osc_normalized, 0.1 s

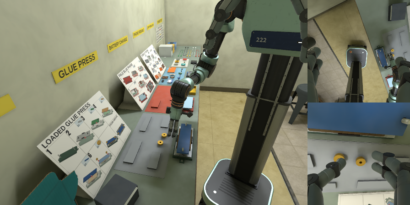R 389 -336 84, 19 -11 -98, 82 56 10, 45, tips 0 -31 145, 12 30 147, -12 31 146. L 622 -15 590, 0 0 -100, 0 -100 0, 126, tips 0 75 145, 12 -74 147, -12 -74 147. Base. Camera 953 44 663, -65 -56 -51, -63 78 -5

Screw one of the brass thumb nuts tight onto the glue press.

[0.036, -0.045, -0.011, -0.071, -0.001, 0.256, 0.29, 0.000, 0.000, 0.000, 0.000, 0.000, 0.000, 0.000, 0.000, 0.000, 0.000, 0.000, 0.000, 0.000, 0.000, 0.000, -1.00, 0.000, 0.000, 0.000, 0.000, 0.000, 0.000, 0.000, 0.000, 0.000, 0.000, 0.000, 0.000]
